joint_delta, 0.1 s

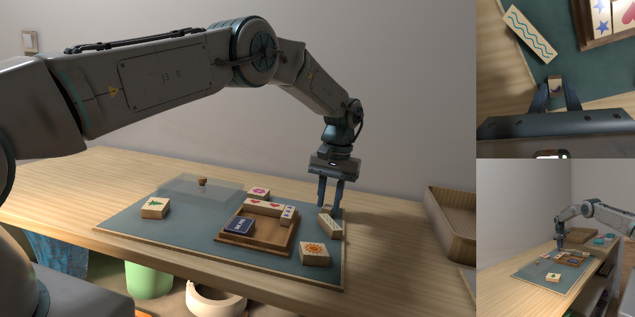R joints 22 67 -5 46 5 67 -17, 701 -287 41, 0 0 -100, 15 99 0, 28. Torso joints 503. Base. Camera -89 -327 341, 91 33 -26, 36 -93 7

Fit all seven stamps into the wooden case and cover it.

R500501500499500500500472 B500500500
